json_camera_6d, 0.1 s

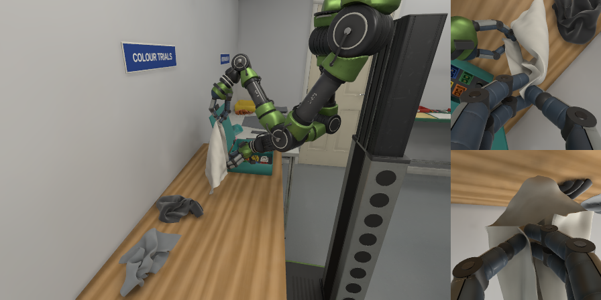R 2 68 1105, -82 57 0, 26 37 -89, 0, tips 0 -8 146, 12 6 147, -12 8 147. L -27 -139 1018, -12 89 43, -95 3 -33, 0, tips 0 5 145, 12 -5 148, -12 1 146. Base. Camera 1494, 0 -92 -38
{"right": {"position": [0.002, 0.068, 1.105], "rotation": [0.513, 0.730, 0.451, 0.259, 0.369, -0.893], "gripper": 0.000, "thumb": [0.000, -0.008, 0.146], "index": [0.012, 0.006, 0.147], "middle": [-0.012, 0.008, 0.147]}, "left": {"position": [-0.027, -0.139, 1.018], "rotation": [0.304, 0.449, -0.840, -0.945, 0.032, -0.325], "gripper": 0.000, "thumb": [0.000, 0.005, 0.145], "index": [0.012, -0.005, 0.148], "middle": [-0.012, 0.001, 0.146]}, "base": [0.000, 0.000, 0.000]}

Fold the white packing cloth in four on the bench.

{"right": {"position": [0.002, 0.068, 1.105], "rotation": [0.513, 0.731, 0.450, 0.259, 0.369, -0.893], "gripper": 0.000, "thumb": [0.000, -0.002, 0.146], "index": [0.012, 0.000, 0.147], "middle": [-0.012, 0.002, 0.147]}, "left": {"position": [-0.027, -0.139, 1.018], "rotation": [0.304, 0.449, -0.840, -0.945, 0.032, -0.325], "gripper": 0.000, "thumb": [0.000, -0.016, 0.134], "index": [0.012, 0.015, 0.138], "middle": [-0.012, 0.015, 0.138]}, "base": [0.000, 0.000, 0.000]}
